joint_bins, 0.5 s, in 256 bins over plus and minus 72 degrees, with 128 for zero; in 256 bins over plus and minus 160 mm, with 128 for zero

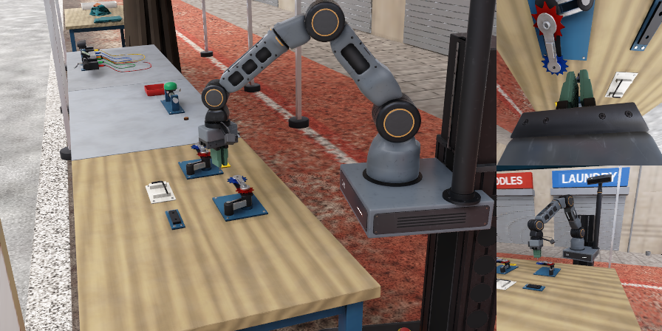R joints 10 30 99 0 50 -127, 525 -81 128, 1 0 -100, 89 45 1, 8. Torso joints 524. Base. Camera 547 1387 698, -6 -93 -37, -100 8 -4

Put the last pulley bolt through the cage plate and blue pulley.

135 124 144 129 116 63 0 128 128 128 128
